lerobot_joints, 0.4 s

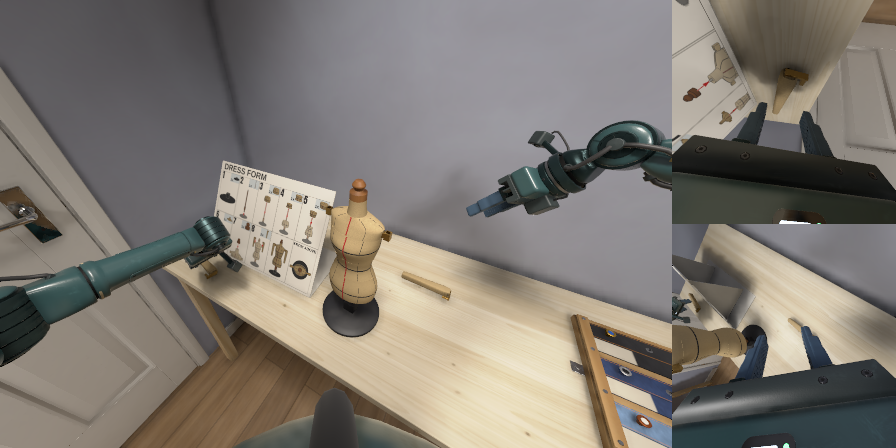R joints 125 70 -123 100 -65 53 6, 525 -312 283, 44 42 -80, 34 -90 -28, 47. L joints 63 43 -77 78 -148 80 -88, 603 379 67, 39 50 -77, -78 63 1, 46. Torso joints 396. Base. Camera 116 -1 558, 80 0 -60, -1 -100 0
{"right_j1.pos": 125.2, "right_j2.pos": 69.8, "right_j3.pos": -123.3, "right_j4.pos": 99.7, "right_j5.pos": -65.5, "right_j6.pos": 53.1, "right_j7.pos": 5.8, "right_grip.pos": 43, "left_j1.pos": 63.0, "left_j2.pos": 42.6, "left_j3.pos": -77.4, "left_j4.pos": 77.6, "left_j5.pos": -148.3, "left_j6.pos": 79.9, "left_j7.pos": -87.6, "left_grip.pos": 42, "t1.pos": 396.0, "forward.pos": 0.0, "left.pos": 0.0, "turn_left.pos": 0.0}

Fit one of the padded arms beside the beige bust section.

{"right_j1.pos": 110.3, "right_j2.pos": 72.7, "right_j3.pos": -120.6, "right_j4.pos": 96.6, "right_j5.pos": -57.7, "right_j6.pos": 44.8, "right_j7.pos": -25.5, "right_grip.pos": 43, "left_j1.pos": 63.0, "left_j2.pos": 42.6, "left_j3.pos": -77.4, "left_j4.pos": 77.6, "left_j5.pos": -148.3, "left_j6.pos": 79.9, "left_j7.pos": -87.6, "left_grip.pos": 42, "t1.pos": 396.0, "forward.pos": 0.1, "left.pos": 0.1, "turn_left.pos": 0.0}
